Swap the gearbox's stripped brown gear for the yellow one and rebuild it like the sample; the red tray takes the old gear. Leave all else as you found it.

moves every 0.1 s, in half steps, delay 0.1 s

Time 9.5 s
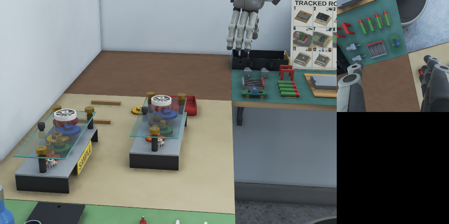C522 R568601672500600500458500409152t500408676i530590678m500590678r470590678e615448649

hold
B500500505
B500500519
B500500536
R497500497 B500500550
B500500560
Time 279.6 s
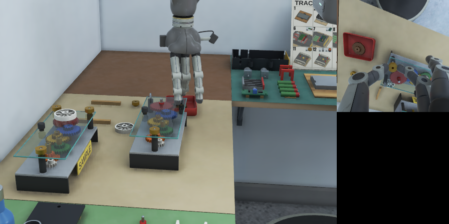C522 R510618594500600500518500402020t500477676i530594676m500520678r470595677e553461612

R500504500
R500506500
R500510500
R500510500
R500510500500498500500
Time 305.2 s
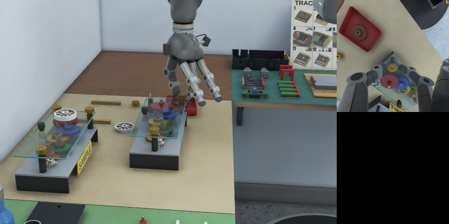C522 R511622594500600500560500420029t500473676i530624657m500525678r470625657e550465615

R500500500500506500500
R500500500500520500500t500506500m500495500
R500500500500538500500t500500499m500499500
R501500498500568500500t500504498i500499501m500495498r500498502
R501500498500594500500i500496504m500494498r500493506
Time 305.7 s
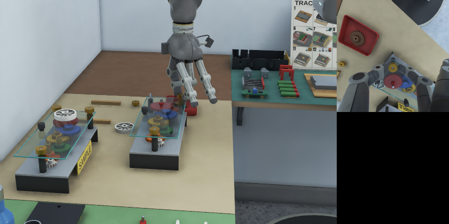C522 R511622594500600500541500409023t500476676i530624657m500522678r470625656e550465613

R500500500500604500500t500505499i500494505
R500500500500606500500i500494505r500492506
R500500500500606500500i500495504r500492506
R500498500500608500500i500494504r500492506
R500500500500606500500i500495504r500493505
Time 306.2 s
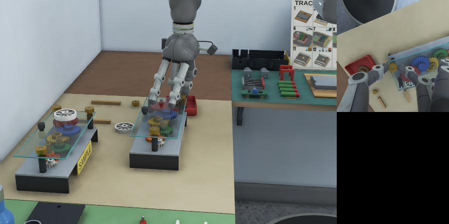C522 R510622594500600500436500424021t500476676i530616664m500521678r470614666e550463601

R500500500500606500500i500495503r500495503
R500500500500606500500i500495503
R500500500500606500500i500497502r500498501
R500500500500606500500i500497502
R500500500500604500500
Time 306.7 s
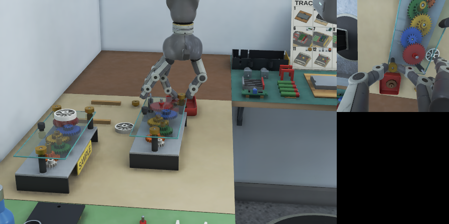C522 R510622594500600500400500506021t500477676i530610668m500521678r470608669e551463593

R500500500500604500500
R500500500500606500500
R500500500500606500500
R500500500500606500500
R498498499500606500500
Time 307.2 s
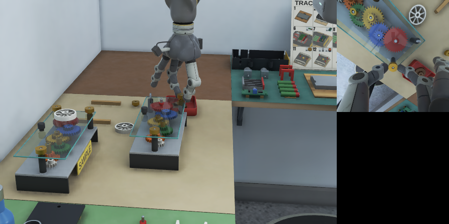C522 R511622595501600500453500588023t500476677i530609669m500521678r470608669e552464581

R488498498501606503500
R477498498503608503500m500496499
R468498501502588505500t500505499
R492502505499472502500
Rt500501500m500498500
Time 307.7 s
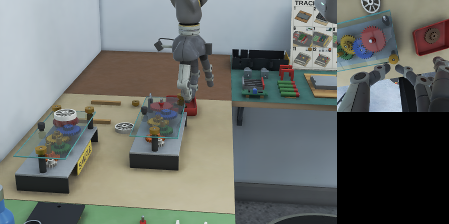C522 R516623592503600499531500595010t500482675i530609669m500516677r470608669e554468568

Rt500501500m500498500
hold
Rt500503499
R493500502t500503500m500498500
Rt500502500
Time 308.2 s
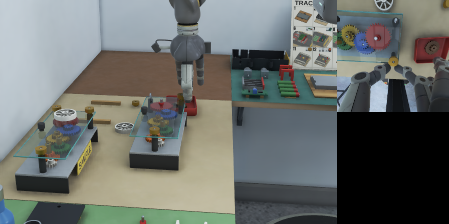C522 R515623594503600499510501599008t500482675i530609669m500514676r470608669e553466572

hold
Rt500503499m500499500
Rt500503499m500499500
Rm500499500
Rm500499500
Rt500503499
Rm500499500
